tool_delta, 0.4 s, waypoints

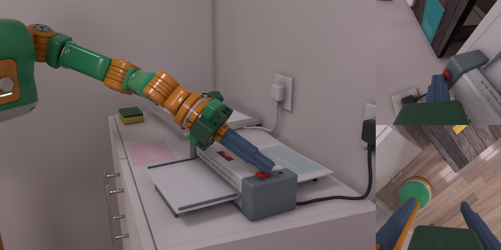R -326 91 364, 0 100 0, -49 0 -87, 80. L 121 262 562, 76 52 -39, -45 86 25, 0. Camera 354, -1 31 95, 100 4 0

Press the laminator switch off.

R502501501 L500497498498500500500
